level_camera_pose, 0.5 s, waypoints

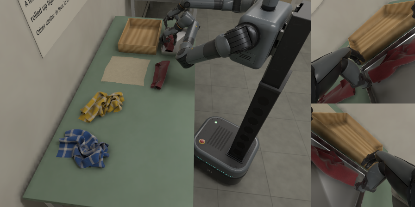R 128 882 1635, 0 100 -1, -99 1 12, 61, tips 16 8 123, 27 86 124, 6 86 125, -13 40 67. L 95 880 1388, 0 100 0, 99 0 -15, 62, tips 17 -7 124, 27 -86 125, 6 -86 125, -13 -40 67. Base. Camera 963, 1 73 68, 100 -1 0
R532720659500600499401501512061t500500500i500500500m500500500r500500500 L524720597500600500599500485062t500500500i500500500m500500500r500500500 B500500500

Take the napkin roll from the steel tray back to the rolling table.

R531721659500600500401500512060t500501500i500499500m500499500r500500499 L524721598500600500599500485062m500501500r500500499
